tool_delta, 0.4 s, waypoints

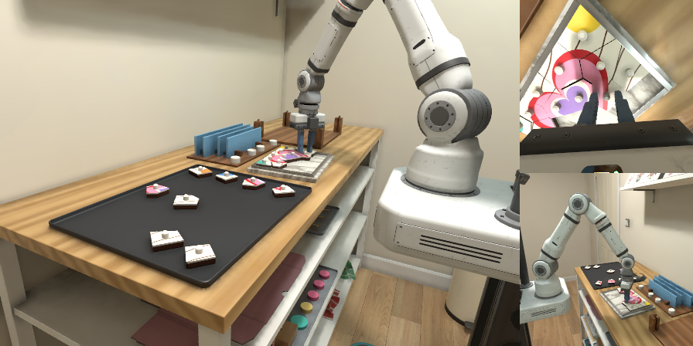R 164 273 1110, 0 100 0, 92 0 40, 26. Base. Camera 1200, 1 31 95, 100 -4 0

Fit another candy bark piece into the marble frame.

R489484475500500501500 B500500500
